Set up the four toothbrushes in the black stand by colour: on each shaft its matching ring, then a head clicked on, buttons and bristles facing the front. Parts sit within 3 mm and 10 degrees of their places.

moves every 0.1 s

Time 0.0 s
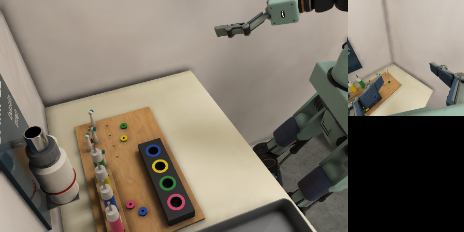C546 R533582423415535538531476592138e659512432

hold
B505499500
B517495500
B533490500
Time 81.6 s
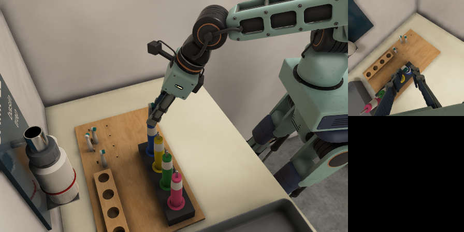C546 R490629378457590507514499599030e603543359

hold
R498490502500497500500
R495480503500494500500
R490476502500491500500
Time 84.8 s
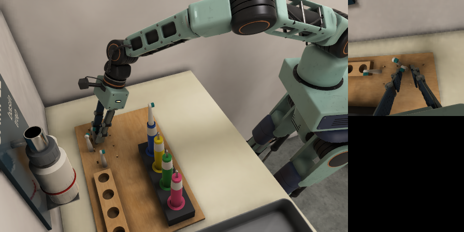C546 R442668395464590475443500582031e541565391

hold
R500499500500500500470
R500500500
hold
hold
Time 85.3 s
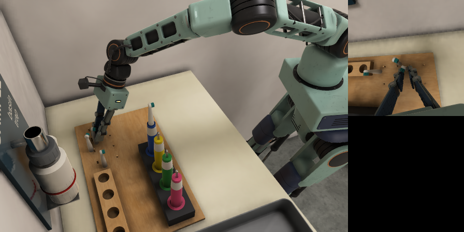C546 R442668395464590475443500582014e541565391

hold
hold
hold
hold
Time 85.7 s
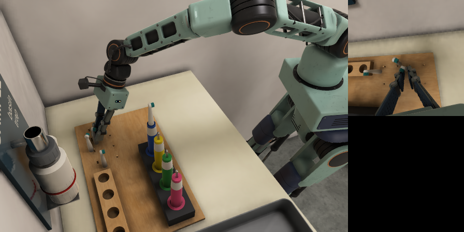C546 R442668395464590475443500582013e541565391

R505491496500498500500
R510480491500496500500
R515472486500495500500
R519470482500494500500
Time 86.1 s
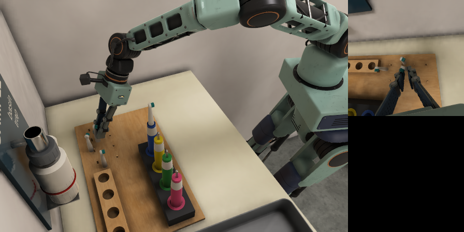C546 R446661392464590473439500579013e545558389

R523469478500494499500
R527466474500493499500
R530466472500492499500
R531467471500492499500
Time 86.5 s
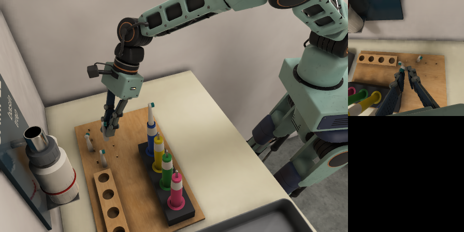C546 R457647381467590470431500573013e557546386

R533469469500493499500e533476491
R535471468500493499500e534477492
R537473467500492500500e535477495
R538474467500492500500
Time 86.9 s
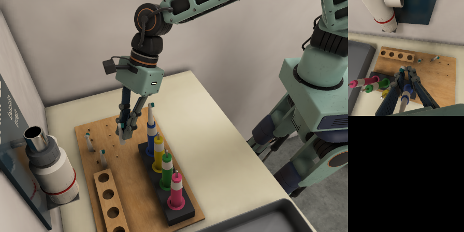C546 R472634367471590466424499565013e572535383

R538476467500493499500
R539477467500493499500
R537480469500493499500
R536482470500493499500
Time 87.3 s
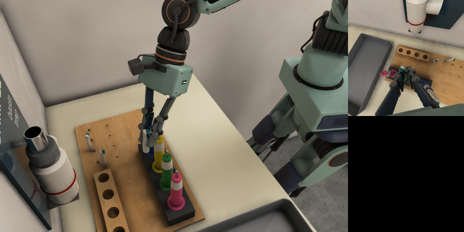C546 R489624353475590464417500556013e587526384

R534484471500494499500
R531487474500495499500
R524492480500496499500
R518497485500496500500
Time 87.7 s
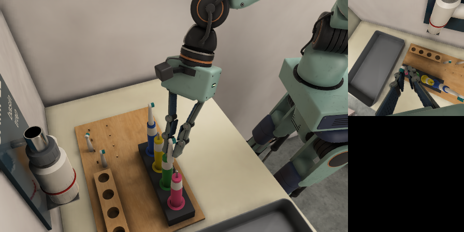C546 R502618343478590462414500550013e597522386

R510503491
R503508497
R499509500
R499506500
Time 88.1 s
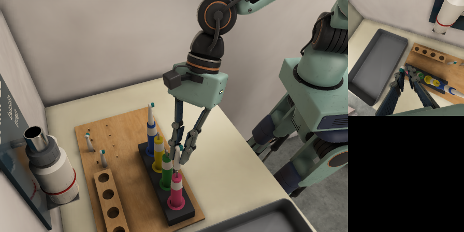C546 R505620340479590462412500548013e598522386

hold
R501501500
R500501500
hold
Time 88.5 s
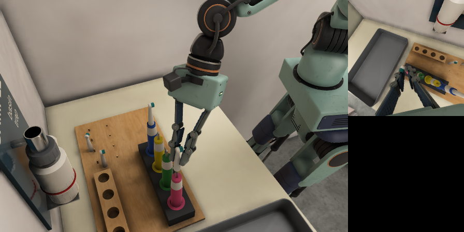C546 R505621340479590462412500548013e597522386

hold
hold
R500502500500499499500
R500504500500498499500
R499508501
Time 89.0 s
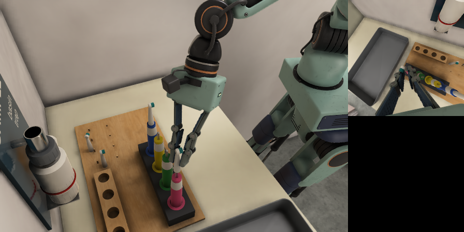C546 R505622340480590461412501547013e596523385

R500510501
R500512500
R500512500
R500514501
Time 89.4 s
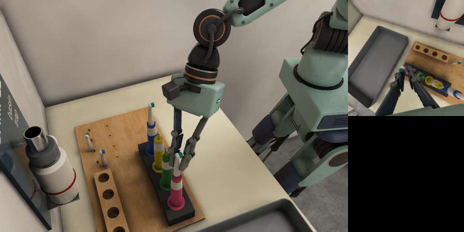C546 R505627340480590461411501546013e595524384

R500515500
R501515501
R501515500
R500510500
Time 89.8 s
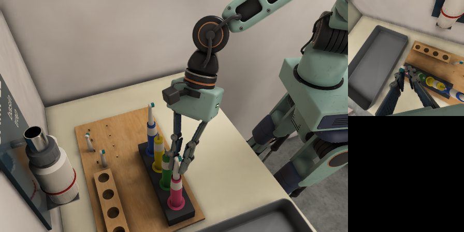C546 R505630340480589460412501547013e593524384

hold
hold
R501505500e502504494
R501500500
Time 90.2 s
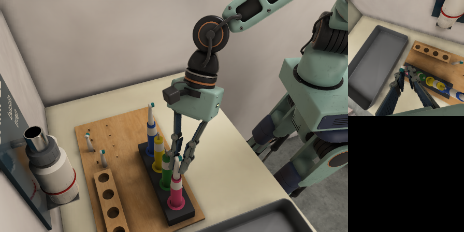C546 R505630340480589460411501547013e594524384

R501497500
R500494500
hold
R500497500
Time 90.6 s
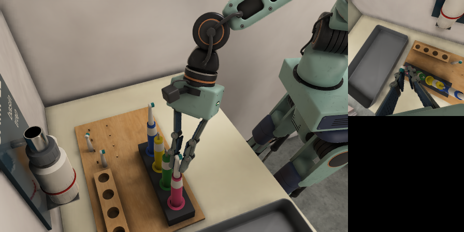C546 R505628340480590461411501547013e595525383

hold
hold
R500503500
R500506500500500500517
R500505500
